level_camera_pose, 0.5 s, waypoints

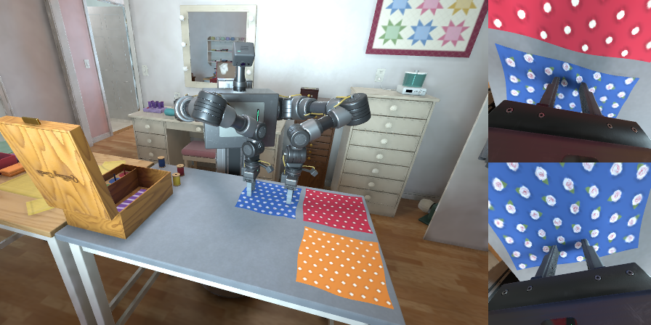R 51 577 939, 0 100 0, -31 0 -95, 45. L 218 577 885, 0 100 0, -30 0 -95, 38. Base. Camera 590, 1 42 91, 100 -3 0
R513644485500600500469500405045 L554644471500600500470500405038 B500500500

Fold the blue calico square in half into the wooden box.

R513645484500600500469500405027 L554645471500600500470500405023
